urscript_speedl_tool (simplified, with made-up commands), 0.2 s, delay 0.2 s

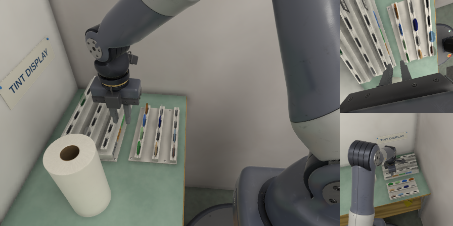R -117 443 418, 0 100 -1, 100 0 -7, 23. Base. Camera 563, 2 71 71, 100 -3 0

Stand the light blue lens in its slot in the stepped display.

speedl(in_tool([0.050, 0.221, 0.089, 0.00, 0.00, 0.00]), a=5)
rq_move(202)
set_base([0.000, 0.000, 0.00])
